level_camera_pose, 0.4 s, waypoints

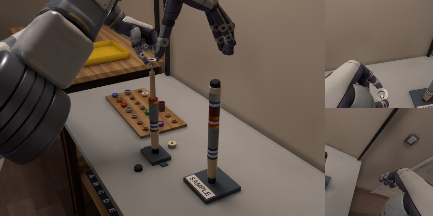R 48 197 640, 0 100 0, 98 0 19, 96, tips 15 -12 123, 21 106 124, 4 106 125, -13 107 122, -28 104 102. L -42 344 1030, 31 87 -39, -79 0 -62, 13, tips 15 -27 124, 15 -64 126, 6 -45 62, -10 -43 56, -22 -42 50. Base. Camera 1424, -1 44 90, 100 3 0
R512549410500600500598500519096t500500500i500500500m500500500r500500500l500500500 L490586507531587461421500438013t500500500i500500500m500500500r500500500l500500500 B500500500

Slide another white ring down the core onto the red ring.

L490599507531587461421500438000t502485496i502515495m500501501l501501501
